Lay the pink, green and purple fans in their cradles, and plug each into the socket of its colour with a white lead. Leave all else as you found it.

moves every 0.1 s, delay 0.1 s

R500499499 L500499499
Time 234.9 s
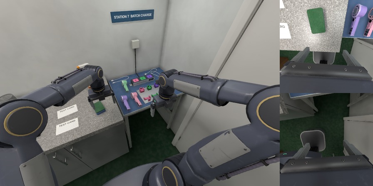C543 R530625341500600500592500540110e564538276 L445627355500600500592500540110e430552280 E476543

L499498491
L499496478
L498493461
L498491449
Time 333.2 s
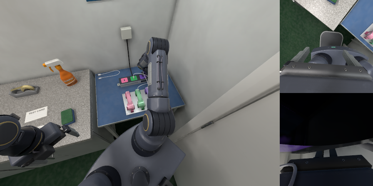C558 R545682390569568476533500594015e520579361 L427610259500600500569500572110e429535182 E455558

R495461500498498514500
R492455501497496520500
R489450502497495525500
R487451503498494528500
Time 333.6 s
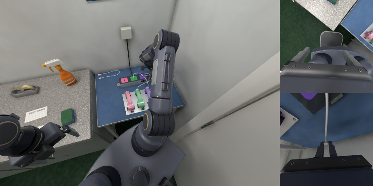C558 R542668390556579476529509595015e528566353 L428610259500600500569500572110e429535182 E455558

R484452504498493530500
R482457505499493530500
R476465507500492530500
R471472508500492530500
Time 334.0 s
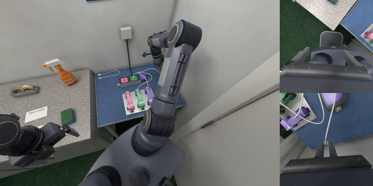C558 R536649392522595477513520597015e539553340 L427610259500600500569500572110e429535183 E455558

R467481510501492530500
R464486512503492531500
R462491512504492531500
R460495512505492530500
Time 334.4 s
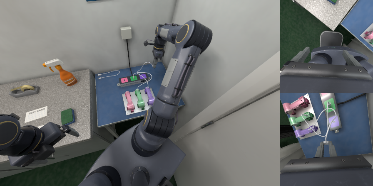C558 R522640397482596479493520598015e545553338 L427610259500600500569500572110e429535183 E455558

R463510511506493528500
R468525508506494526500
R481538504505496520500
R492544500504498514500
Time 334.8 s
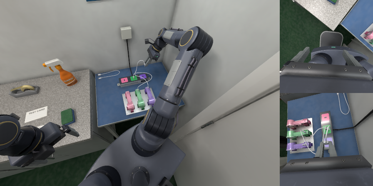C558 R507644402448583482477506597015e551562342 L427610259500600500569500572110e429535183 E455558

R498539498
R499528498e508519508
R500514498e504510504
hold
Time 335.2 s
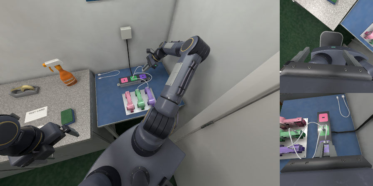C558 R505659402438576484474500597015e557572347 L427610259500600500569500572110e429535182 E455558

hold
hold
R500503497500499501500
R501508495500499503500
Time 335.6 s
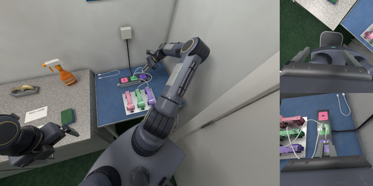C558 R505661402438577484475500597015e557573347 L427610259500600500569500572110e429535183 E455558

R502512494499500504500
R502512495499500503500
R501511496499500502500
R500509497
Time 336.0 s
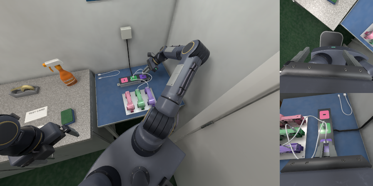C558 R506665400435574482474500597015e559577348 L427610259500600500569500572110e429535183 E455558

R500506498
R500503499
R500503499
R500503499
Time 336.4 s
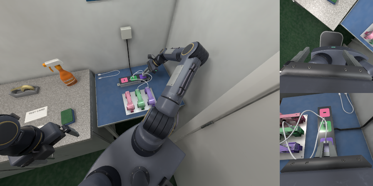C558 R506668400434573482474500597015e560579349 L427610259500600500569500572110e429535183 E455558

hold
hold
hold
R500502499
R500504499
